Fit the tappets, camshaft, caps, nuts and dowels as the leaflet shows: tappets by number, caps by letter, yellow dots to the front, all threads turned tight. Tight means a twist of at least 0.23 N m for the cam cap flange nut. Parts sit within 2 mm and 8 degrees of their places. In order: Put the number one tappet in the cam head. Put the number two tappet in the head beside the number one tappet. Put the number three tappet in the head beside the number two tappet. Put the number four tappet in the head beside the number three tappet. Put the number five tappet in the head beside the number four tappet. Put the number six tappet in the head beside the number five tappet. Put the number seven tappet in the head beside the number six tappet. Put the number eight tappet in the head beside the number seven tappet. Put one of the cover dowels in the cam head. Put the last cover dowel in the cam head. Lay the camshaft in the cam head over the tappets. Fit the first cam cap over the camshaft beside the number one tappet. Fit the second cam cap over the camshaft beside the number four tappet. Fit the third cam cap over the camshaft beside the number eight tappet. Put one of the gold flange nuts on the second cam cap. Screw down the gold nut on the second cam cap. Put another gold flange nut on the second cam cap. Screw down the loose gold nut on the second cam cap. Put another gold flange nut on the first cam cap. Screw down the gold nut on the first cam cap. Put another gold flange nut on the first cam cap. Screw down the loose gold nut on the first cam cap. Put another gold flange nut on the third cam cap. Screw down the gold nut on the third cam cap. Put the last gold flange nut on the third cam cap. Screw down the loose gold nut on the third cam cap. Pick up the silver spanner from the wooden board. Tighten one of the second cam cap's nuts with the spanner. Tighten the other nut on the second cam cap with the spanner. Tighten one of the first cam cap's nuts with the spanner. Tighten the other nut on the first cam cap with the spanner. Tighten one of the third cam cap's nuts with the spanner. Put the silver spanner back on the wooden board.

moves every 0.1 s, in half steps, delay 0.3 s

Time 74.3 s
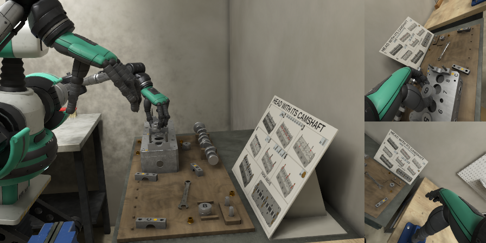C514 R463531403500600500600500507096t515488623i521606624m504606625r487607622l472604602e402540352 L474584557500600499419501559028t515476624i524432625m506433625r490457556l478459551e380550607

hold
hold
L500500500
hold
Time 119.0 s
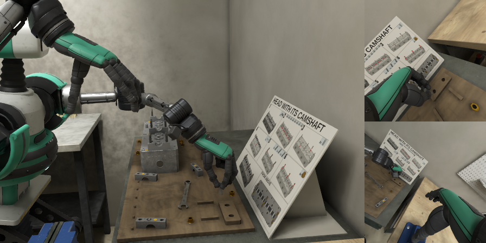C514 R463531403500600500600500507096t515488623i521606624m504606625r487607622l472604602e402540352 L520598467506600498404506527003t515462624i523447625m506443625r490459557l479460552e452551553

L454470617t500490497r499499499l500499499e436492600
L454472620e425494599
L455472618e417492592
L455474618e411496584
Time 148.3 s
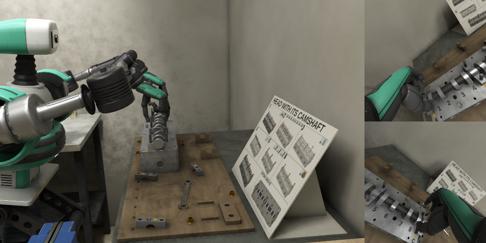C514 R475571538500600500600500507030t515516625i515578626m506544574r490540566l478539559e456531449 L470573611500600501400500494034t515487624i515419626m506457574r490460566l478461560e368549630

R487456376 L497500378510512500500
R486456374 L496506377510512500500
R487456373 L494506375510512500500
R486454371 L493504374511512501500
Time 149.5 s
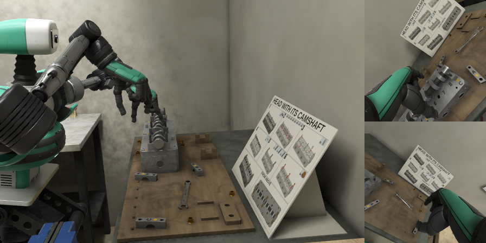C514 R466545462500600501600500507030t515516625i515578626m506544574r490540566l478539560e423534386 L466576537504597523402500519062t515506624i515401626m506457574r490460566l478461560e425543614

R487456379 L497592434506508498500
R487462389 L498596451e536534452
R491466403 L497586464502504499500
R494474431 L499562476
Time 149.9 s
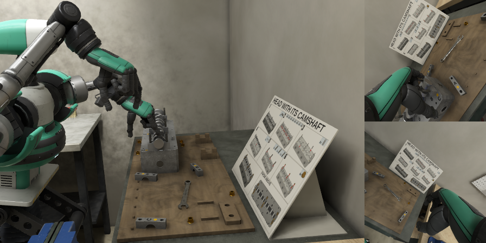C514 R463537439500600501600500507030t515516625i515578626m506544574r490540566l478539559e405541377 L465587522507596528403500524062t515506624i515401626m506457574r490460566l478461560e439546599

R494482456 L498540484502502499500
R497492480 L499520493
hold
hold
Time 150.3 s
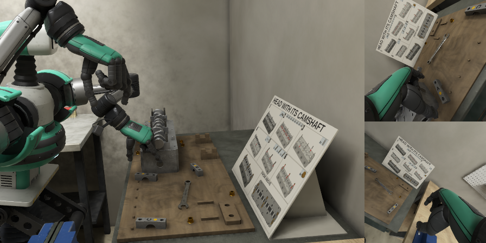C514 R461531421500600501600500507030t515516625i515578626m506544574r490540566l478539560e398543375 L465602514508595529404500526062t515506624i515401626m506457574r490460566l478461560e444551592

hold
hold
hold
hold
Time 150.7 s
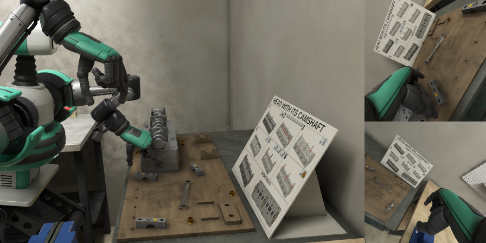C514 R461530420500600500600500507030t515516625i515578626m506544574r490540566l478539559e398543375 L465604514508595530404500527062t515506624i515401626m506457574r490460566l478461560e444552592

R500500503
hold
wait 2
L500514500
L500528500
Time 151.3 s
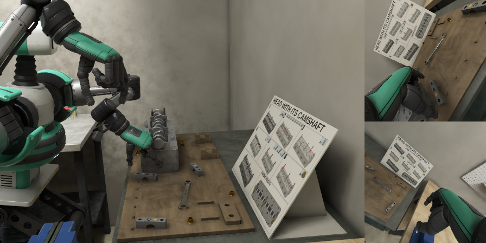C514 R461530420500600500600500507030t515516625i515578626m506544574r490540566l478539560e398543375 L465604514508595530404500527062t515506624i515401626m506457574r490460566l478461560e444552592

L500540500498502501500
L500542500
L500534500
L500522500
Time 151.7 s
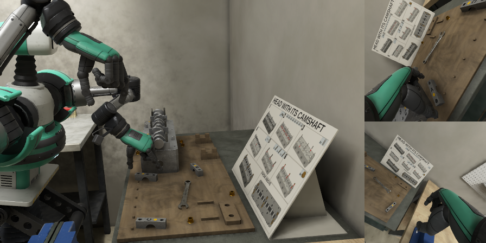C514 R461530420500600500600500507030t515516625i515578626m506544574r490540566l478539560e398543375 L465610514508595529404500528062t515506624i515401626m506457574r490460566l478461560e444554592

L500508500
hold
hold
Lt500495500i500502500
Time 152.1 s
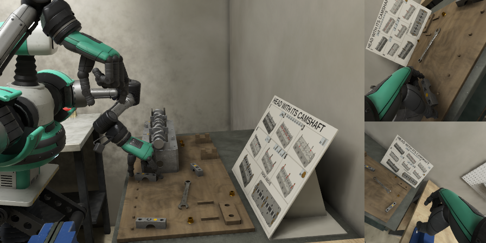C514 R461530420500600500600500507030t515516625i515578626m506544574r490540566l478539559e398543375 L465614514508595529404500528062t515506624i515401626m506457574r490460566l478461560e443557592

hold
Lt500496500i500502500
L500500500t500496500i500503500
Lt500496500
Lt500496500i500502500
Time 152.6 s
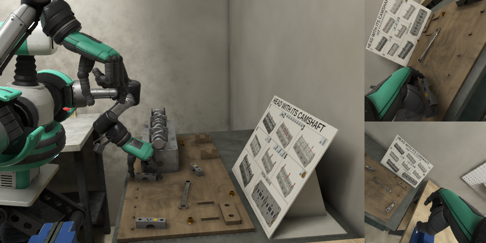C514 R461530420500600500600500507030t515516625i515578626m506544574r490540566l478539559e398543375 L465614514508595529404500528055t515500625i515404626m506457574r490460566l478461560e443557592

Lt500496500i500502500
Lt500496500
Lt500499500i500502499
Lt500498500i500501500
Lt500491500i500508501m500500498r500500498l501499498
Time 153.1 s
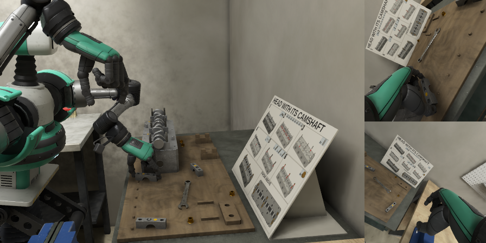C514 R461530420500600500600500507030t515516625i515578626m506544574r490540566l478539559e398543375 L465614514508595529404500528049t515496625i515407626m506457574r490460566l478461560e443557592

Lt500484500i500514502m500500497r500500497l501500497
L500490500t501483500i501517501m500500497r500500497l501500497
L500476500t501483499i501517500m500500497r500500497l501500497e502482499
L500454500m500500497r500500497e501472502
L500430500t500483499m500500497r500500497l500500498e500466503
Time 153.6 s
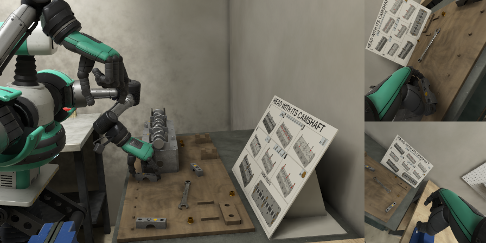C514 R461530420500600500600500507030t515516625i515578626m506544574r490540566l478539559e398543375 L465614514508595529404500528047t515494625i515408626m506456571r490460563l479461557e443557592

L498410504m500500497r500500497l500500498e496460505
L499394508e493452508
L499390521500498500500m500500497r500499497l500499498e486452518
L502392539500496500500e475450530
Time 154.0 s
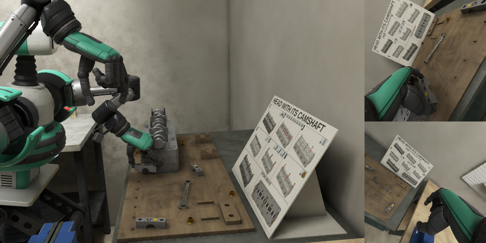C514 R461530420500600500600500507030t515516625i515578626m506544574r490540566l478539560e398543375 L465601514508595529404500528047t515494625i515409626m506456567r490460560l479461554e443550593

L501408560501494502500m500500497l500499498e456442554
L503426582501492502500e439450568
L502450600500490500500m500499498r499499499l500499499
L503472612500490500500
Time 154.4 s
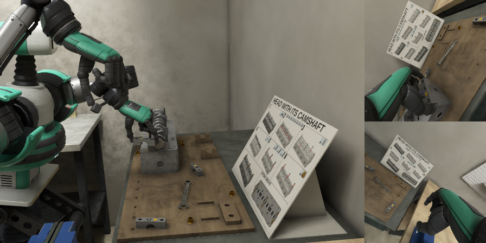C514 R461530420500600500600500507030t515516625i515578626m506544574r490540566l478539559e398543375 L465580521508595529403500525047t515494625i515409626m506456564r490459557l479460552e438540599

L504488619501490502500
L504496623501488502500r500498499l500499500
L504498623500488500500
L504498623502488499500
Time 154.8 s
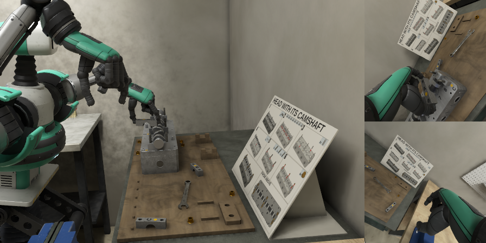C514 R461530420500600500600500507030t515516625i515578626m506544574r490540566l478539559e398543375 L466573543506595529402500519047t515494625i515409626m506455562r490459556l478459551e421539616

L502500623502490499500
L503500624502490499500
L503500624501488502500
L504498623501488502500
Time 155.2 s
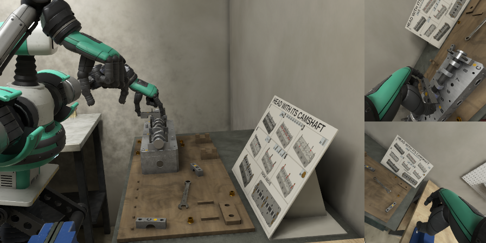C514 R461530420500600500600500507030t515516625i515578626m506544574r490540566l478539559e398543375 L467573568504595530401500511047t515494625i515409626m506455562r490457556l478458551e398545628

L504500623500488500500
L504500623502490499500
L503500622502490499500
L502502617500490500500
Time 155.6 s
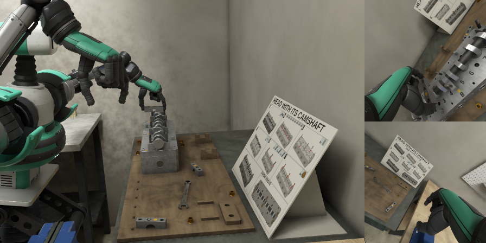C514 R461530420500600500600500507030t515516625i515578626m506544574r490540566l478539559e398543375 L468573593501595530400500503047t515494625i515409626m506455562r490457556l478458551e379548631

L503506604500490500500
L501510583502492499500e478506497
L502512554502494499500e486508498
L501510530
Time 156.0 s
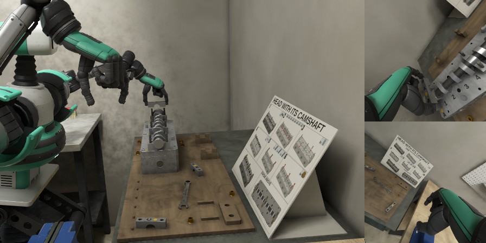C514 R461530420500600500600500507030t515516625i515578626m506544574r490540566l478539559e398543375 L469574617499595530400500496047t515494625i515409626m506455562r490457556l478458551e369549630

L501508512
hold
L500500500
hold
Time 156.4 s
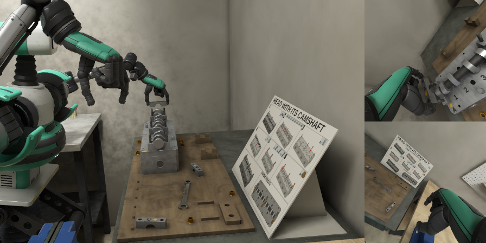C514 R461530420500600500600500507030t515516625i515578626m506544574r490540566l478539560e398543375 L469576625498595531400500494047t515494625i515409626m506455562r490457556l478458551e367550630

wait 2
L496504498502500499500
L495508496504500499500
L495508496
L499506498
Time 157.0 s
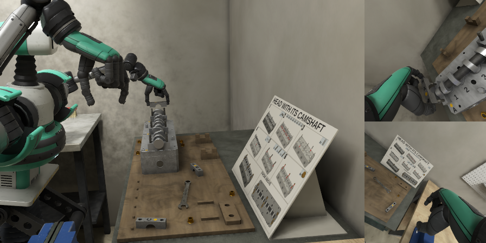C514 R461530420500600500600500507030t515516625i515578626m506544574r490540566l478539559e398543375 L469577625499595531400501494047t515494625i515409626m506455562r490457556l478458551e366550630

hold
L502502499500498500500t502483499
L500502500500500500500
L500502500500502500500
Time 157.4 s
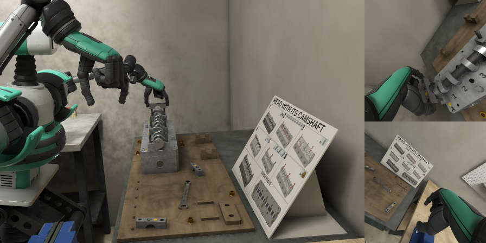C514 R461530420500600500600500507030t515516625i515578626m506544574r490540566l478539559e398543375 L469578625499595533400501494047t515494625i515409626m506455562r490457556l478458551e365550629

L498502501500504500500
L497502500
L499504498
L500504500500498500500
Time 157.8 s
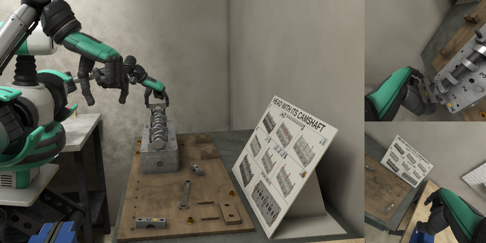C514 R461530420500600500600500507030t515516625i515578626m506544574r490540566l478539559e398543375 L469578625499595533400501495047t516494625i515408626m506455562r490457556l478458551e365550629

hold
L500502500
hold
hold
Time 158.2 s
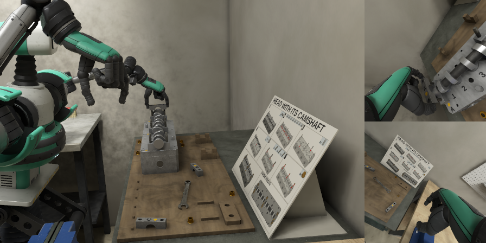C514 R461530420500600500600500507030t515516625i515578626m506544574r490540566l478539559e398543375 L469579625499595533400501494047t516494625i515408626m506455562r490457556l478458551e365550629

hold
L500504497
L500510497
L499514498
L498516501
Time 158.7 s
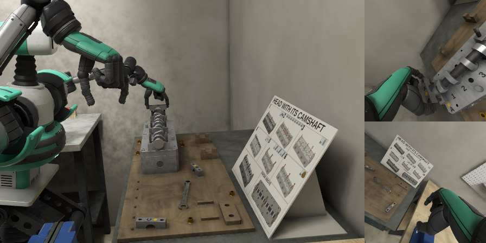C514 R461530420500600500600500507030t515516625i515578626m506544574r490540566l478539559e398543375 L469580625499595533400501494047t516494625i515408626m506455562r490457556l478458551e365550629

L500518500
R499500498 L500518497
L499516498t500483499
L500514500
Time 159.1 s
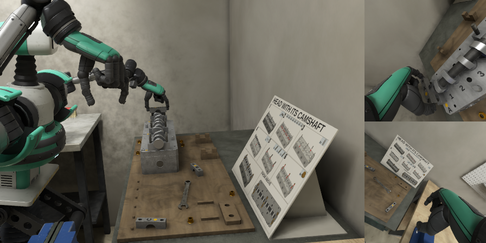C514 R461530420500600500600500507030t515516625i515578626m506544574r490540566l478539560e398543375 L469583625499594533400501494047t516494625i515408626m506455562r490457556l478458551e364550629

L500512500
L500508500
hold
hold
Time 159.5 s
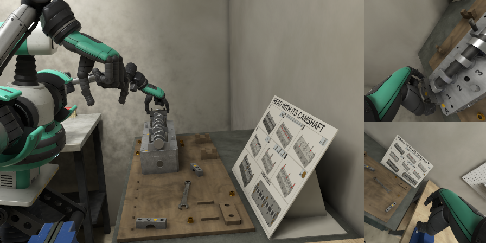C514 R461530420500600500600500507030t515516625i515578626m506544574r490540566l478539559e398543375 L469586625499594533400501494047t515494624i515408626m506455562r490457556l478458551e364550629

Lt501488500i501513501
L500500500t500496500i500504500
L500498500t500501500i500499500
L500496500t500501500i500499500
L502486496500502500500t500502500i500499500
L505474486499506498500t500502500i500498500
L513464465497514500500t500507500i500495500m500500502r500501501l500501501
L523462442493522501500t500511500i500494500m500501506r500501502l500500503
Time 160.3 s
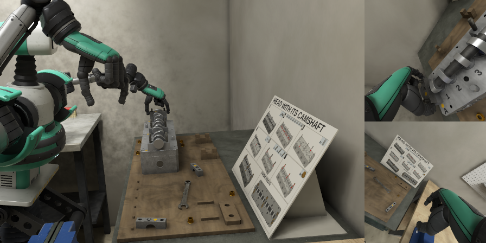C514 R461530420500600500600500507030t515516625i515578626m506544574r490540566l478539559e398543375 L469586625499595533400500495050t515496624i515406626m506455562r490457556l478458551e364550629

L535466417491530502500t500508500i500497500m500502507r500502506l500501504
L541474397491538502500i500501500m500501507r500501504l501502506
L544480384490544503500i500501500m500500506r500503504
L548484382487546503500r500502503l500500502
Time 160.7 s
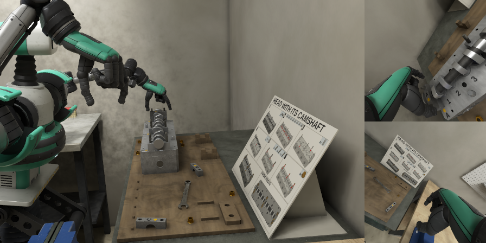C514 R461530420500600500600500507030t515516625i515578626m506544574r490540566l478539559e398543375 L472579616502596529400501506063t515505625i515399625m506456566r490458557l478458553e370549630

L549486381487546503500r500501503l500500502
L549490381488546504500e591490493
L548498382489546506500e590486486
L547508385489544506500r500499501
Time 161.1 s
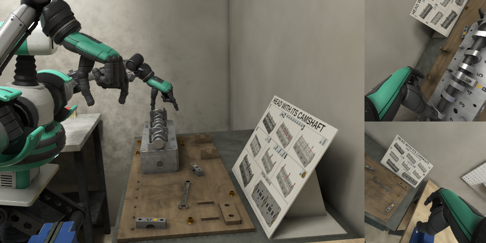C514 R461530420500600500600500507030t515516625i515578626m506544574r490540566l478539559e398543375 L483575589509598520408500539063t515506624i515400625m506457574r490461564l478460558e386549630

L547526388489542506500r500499501l501501500
L547542390491542507500r500499501
L546556393492540506500
L544566397492540506500r500500501e586518454
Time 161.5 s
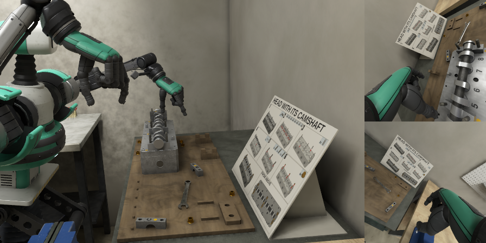C514 R461530420500600500600500507030t515516625i515578626m506544574r490540566l478539559e397543375 L491576568509599511422500563063t515506624i515400625m506457574r490460565l478460559e405547626

L541574400492538506500m500500501e582522446
L542576404493536508500e580528440
L537572413495532506500e572530436
L532566427496528505500
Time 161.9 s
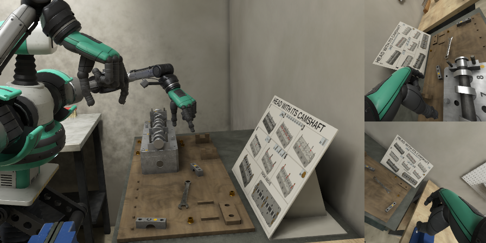C514 R461530420500600500600500507030t515516625i515578626m506544574r490540566l478539559e398543375 L501589544504600503446500584063t515506624i515400625m506457574r490460566l479461559e423550616

L522544447497520502500
L513532467498512501500
L506514485
L502506496499502498500
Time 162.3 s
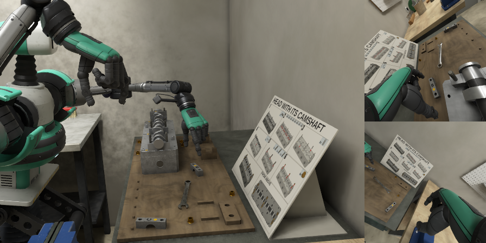C514 R461530420500600500600500507030t515516625i515578626m506544574r490540566l478539559e398543375 L507602528500600500464500593063t515506624i515400625m506457575r490460566l479461559e436556604

hold
L500500503500500500500
hold
hold
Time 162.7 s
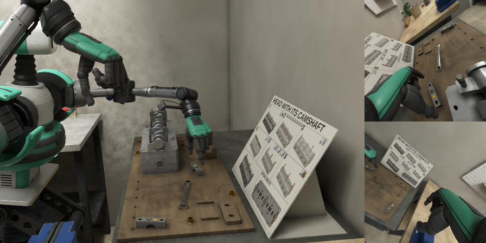C514 R461530420500600500600500507030t515516625i515578626m506544574r490540566l478539560e398543375 L508604526500600500466501594063t515506624i515400625m506457575r490460566l479461559e437557602

hold
L500514500
L500528497
L500540497
L502542499
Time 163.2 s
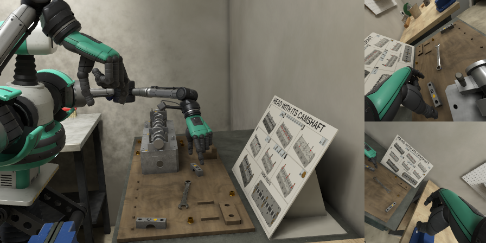C514 R461530420500600500600500507030t515516625i515578626m506544574r490540566l478539559e398543375 L508605526500600500466500594063t515506624i515400625m506457575r490460566l479461559e437558602

L500534500
L500520500
L500508500
hold
